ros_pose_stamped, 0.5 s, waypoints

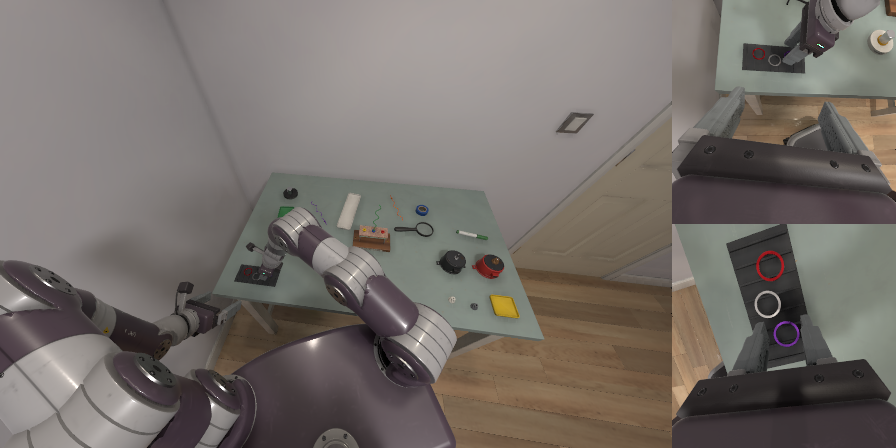R 503 134 31, 21 36 -91, 87 -49 0, 42. L 349 242 187, 58 -36 -73, -53 -85 -1, 94. Base. Camera 16 -20 865, 60 -18 -78, -29 -96 0
right_pose: {position: {x: 0.5031, y: 0.1338, z: 0.0311}, orientation: {x: -0.844, y: -0.493, z: -0.184, w: 0.105}}
right_gripper: {position: 0.0416}
left_pose: {position: {x: 0.3491, y: 0.2416, z: 0.1873}, orientation: {x: 0.894, y: -0.258, z: 0.353, w: 0.098}}
left_gripper: {position: 0.0940}
base: {forward: 0.0000, left: 0.0000, turn_left: 0.000}

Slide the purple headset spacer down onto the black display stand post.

right_pose: {position: {x: 0.5032, y: 0.1345, z: 0.0213}, orientation: {x: -0.844, y: -0.493, z: -0.184, w: 0.105}}
left_pose: {position: {x: 0.3490, y: 0.2415, z: 0.1874}, orientation: {x: 0.894, y: -0.258, z: 0.353, w: 0.098}}
base: {forward: 0.0001, left: 0.0000, turn_left: 0.000}
